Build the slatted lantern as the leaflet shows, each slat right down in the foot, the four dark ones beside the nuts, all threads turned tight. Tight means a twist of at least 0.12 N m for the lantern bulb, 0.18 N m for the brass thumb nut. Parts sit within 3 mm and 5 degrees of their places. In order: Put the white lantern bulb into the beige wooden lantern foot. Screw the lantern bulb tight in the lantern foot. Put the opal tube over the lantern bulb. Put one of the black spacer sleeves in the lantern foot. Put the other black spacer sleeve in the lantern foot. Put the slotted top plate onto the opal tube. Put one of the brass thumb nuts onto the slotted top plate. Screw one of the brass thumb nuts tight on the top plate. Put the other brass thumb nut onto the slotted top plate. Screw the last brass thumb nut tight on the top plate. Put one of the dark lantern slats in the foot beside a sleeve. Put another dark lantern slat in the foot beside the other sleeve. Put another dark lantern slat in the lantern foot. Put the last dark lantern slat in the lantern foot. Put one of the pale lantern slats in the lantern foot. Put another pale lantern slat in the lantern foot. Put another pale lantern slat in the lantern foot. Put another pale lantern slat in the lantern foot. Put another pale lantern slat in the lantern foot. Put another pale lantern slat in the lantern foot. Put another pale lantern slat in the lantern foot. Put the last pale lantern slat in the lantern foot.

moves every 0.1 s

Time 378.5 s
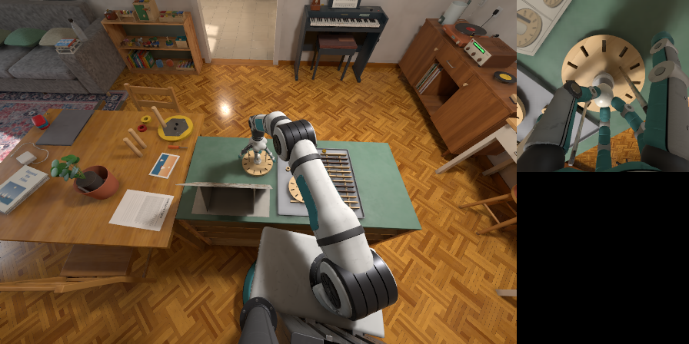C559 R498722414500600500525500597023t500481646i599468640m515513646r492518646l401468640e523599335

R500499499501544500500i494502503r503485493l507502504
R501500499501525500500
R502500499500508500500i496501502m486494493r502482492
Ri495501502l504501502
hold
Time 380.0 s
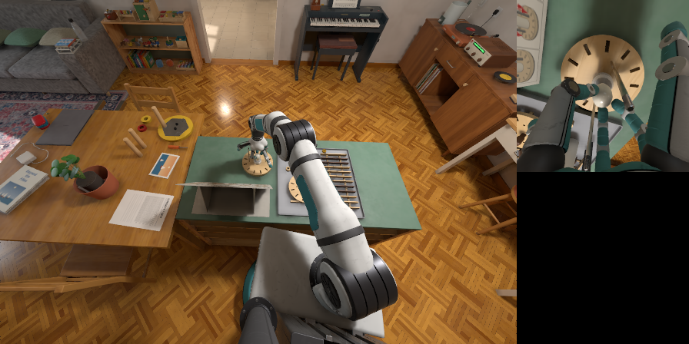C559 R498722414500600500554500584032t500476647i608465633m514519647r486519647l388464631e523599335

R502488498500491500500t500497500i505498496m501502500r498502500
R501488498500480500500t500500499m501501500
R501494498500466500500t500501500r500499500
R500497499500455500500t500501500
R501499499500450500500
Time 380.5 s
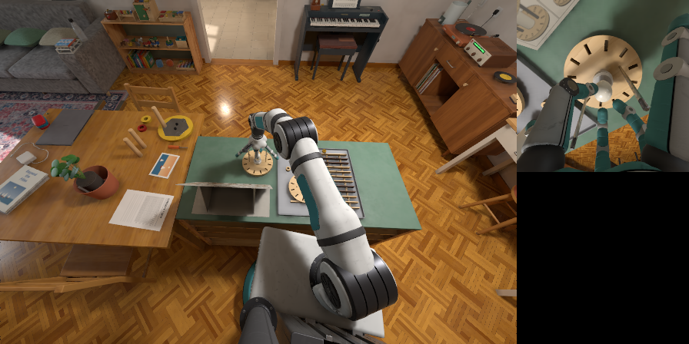C559 R498718414500600500499500600034t500475647i613463629m515520647r485520647l387464629e524596334

R501501499500451500500
R501504499500456500500
R501507499500473500500
R501508499500490500500
R501505499
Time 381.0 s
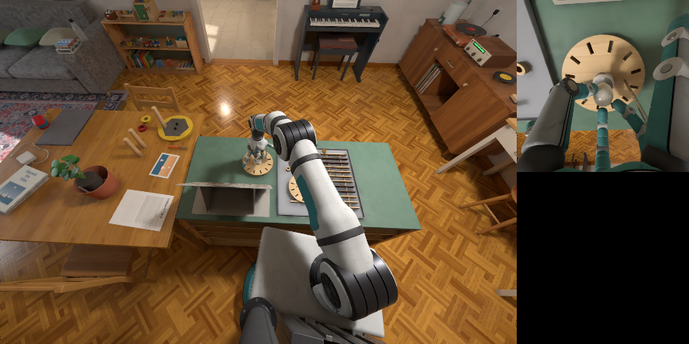C559 R498722414500600500449500586034t500475647i612463629m515520647r485520647l387464629e524599335

hold
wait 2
R500499498t500504500m498497500r503497500
Rt500505500m497496500r504496500
Rt500505500m497496500r504495500
Rm497495500r504495500
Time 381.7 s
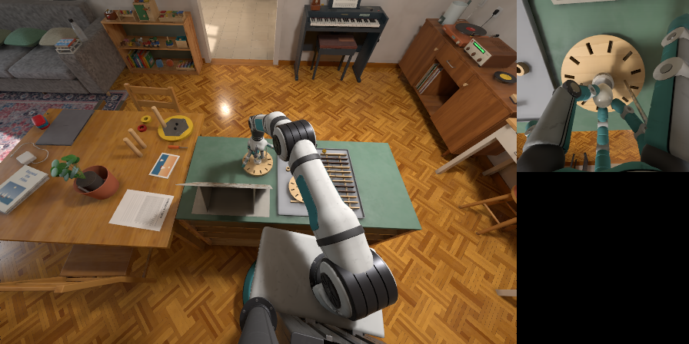C559 R498722414500600500450500586028t500478647i612463629m513518647r487518648l387464629e523599335

Rt500504498m498497498r503496498
Rt500511494i498501502m494492495r506491494l503500502
Rt500518490i495502505m491488491r509487490l506501505
Rt500518489i493503506m490487491r510486490l506502505
R501498499500510500500t500518490i493503506m490487491l506502505
R501498499501529500500i494502505r510486491l506502505
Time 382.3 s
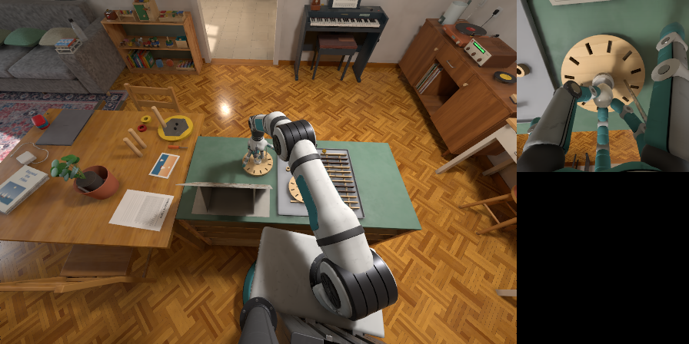C559 R498722414500600500454500589024t500480646i606466635m513516646r489517647l393465634e523599335

R501498499501543500500i494502505l506502505
R500499499500549500500i494502504m486489491r506484491l506502504
R500500499500550501500i496501503l506502504
R501500499500550501500m485493493r502483492
R502501499500539500500i497501501m485495494r501481492l506502503
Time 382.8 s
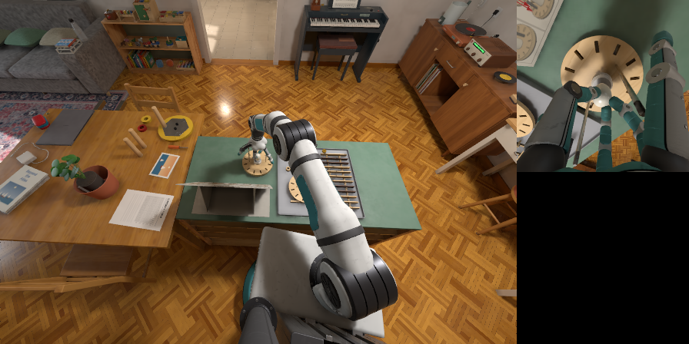C559 R497721414500600500539500592020t500482645i600467640m512511644r494518646l402468640e524599335

R502502498500520500500t501515492i499500500m488497495r499481492
Rt500508496i501500499m496496497r503490495
Rt500504498i499500500m499498499r500493497
Rt500501500i499500500m502500501r499496499l496499498
R501499499500500500500i502499498l493498496
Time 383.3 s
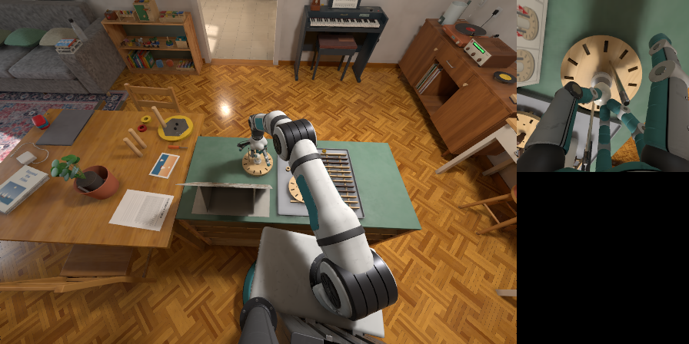C559 R497720415499600501555500584016t500484644i597468641m508512644r493516645l405469642e523598335

Ri505498497l492497495
Rt500502499i506498496l493498496
Rm499500500r501498499l495498497
R501499499500500500500i503499498r502498499l497499498
Rl498499498
hold
Rl499500499
